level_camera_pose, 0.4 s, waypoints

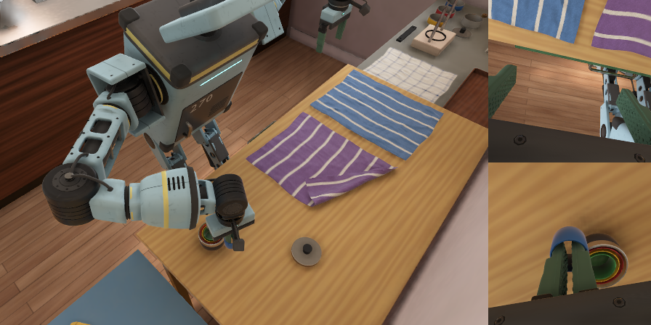R -26 799 384, -1 100 -1, -89 -1 -46, 7. L 300 598 1019, 0 100 0, -68 0 -73, 110. Base. Camera 1745, 1 78 63, 100 -1 0
R494700346499600499411499454007 L575650505500600500432500427110 B500500500

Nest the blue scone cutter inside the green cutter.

R480700356499600500411499454011 L575649505500600500432500427110
